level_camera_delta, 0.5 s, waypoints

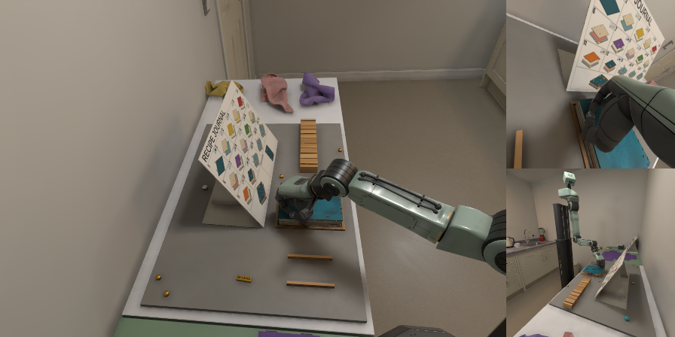R 54 770 637, -2 100 2, -65 -3 76, 4, tips 22 39 128, 25 70 131, 8 54 76, -13 51 67. Base. Camera 817, -6 67 74, 100 8 0

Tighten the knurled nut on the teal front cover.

R501500499500561500496t501507497i501491496m500500500r500500500 B500500500
